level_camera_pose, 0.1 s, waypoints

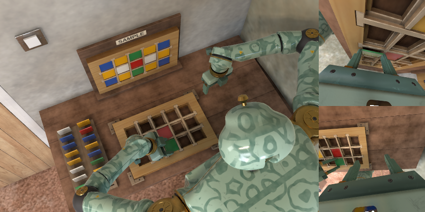R 195 1159 624, -1 100 0, 84 1 54, 72. L 6 1341 429, 55 80 24, -40 0 92, 55. Base. Camera 1384, -2 91 42, 100 2 0
R549790406499600500584501554072 L502835357555580524460500592055 B500500500

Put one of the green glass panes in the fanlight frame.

L502836357556580524460501592045 B500499500
